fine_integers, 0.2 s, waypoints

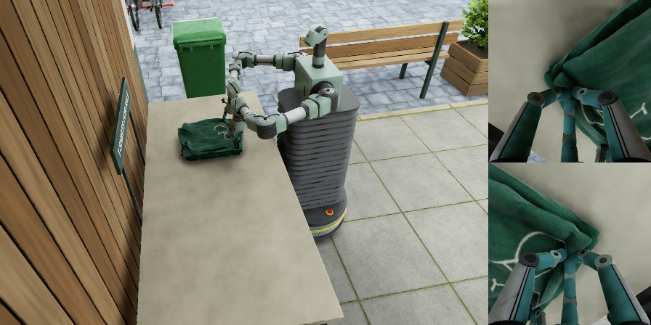R 495 -109 862, 11 0 -99, -99 3 -11, 0, tips 0 -12 144, 5 3 142, -5 3 142. L 497 70 863, 11 0 -99, 99 -3 11, 0, tips 0 11 145, 5 -4 143, -5 -3 142. Base. Camera 729 1694 2117, -12 -75 -65, -98 20 -4
49468,-10929,86239,-21363,21984,-1159,33,0,-1246,14445,484,344,14212,-506,340,14154,49661,7029,86328,21970,21338,1155,0,0,1119,14528,478,-350,14277,-511,-334,14245,0,0,0

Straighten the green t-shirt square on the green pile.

49476,-10937,85803,-21363,21992,-1155,1684,0,883,13096,-1814,-1056,12213,1689,-971,12378,49670,7022,85895,21970,21337,1153,2179,0,-1245,13024,-2010,1158,12158,1887,1086,12214,7,3,-1
